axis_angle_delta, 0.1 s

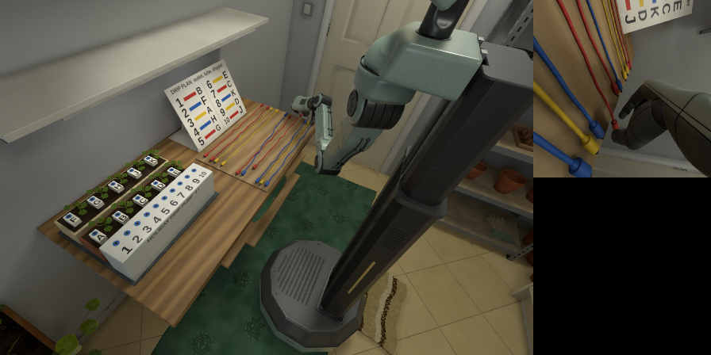R 444 -591 826, 5 -65 -75, 100 -1 7, 14, tips 19 33 149, 21 80 150, 8 53 89, -13 48 80. Base. Camera 73 675 1613, 27 -64 -72, -88 -47 9

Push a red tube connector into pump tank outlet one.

position: 0.0 -0.1 -0.5; rotation: -0.94 0.32 -0.12 8.0; gripper: 1.4; thumb: 0.0 0.1 0.0; index: 0.0 0.0 0.0; middle: 0.0 -0.1 0.0; ring: 0.0 0.0 0.1
base: 0.0 0.0 0.0
